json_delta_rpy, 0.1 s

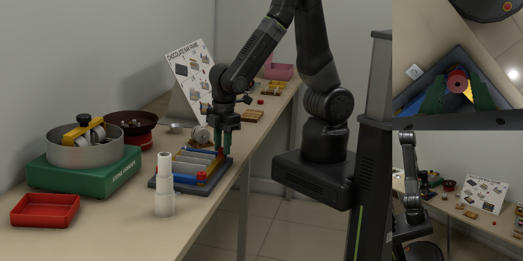R 205 303 56, 0 0 -100, -100 4 0, 32. Base. Camera -958 1314 639, 75 -58 -32, -61 -79 1

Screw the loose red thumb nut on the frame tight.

{"arm": {"grip": 0.35}}
